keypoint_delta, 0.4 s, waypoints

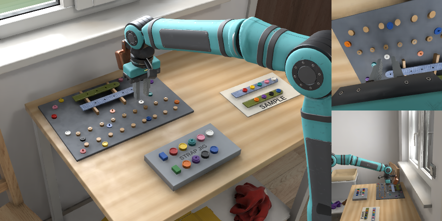R -40 876 1131, 0 100 0, -80 0 -60, 25. Base. Camera 923, 3 64 77, 100 -4 0

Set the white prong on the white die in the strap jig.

R500526500499500500499500500 B500500500
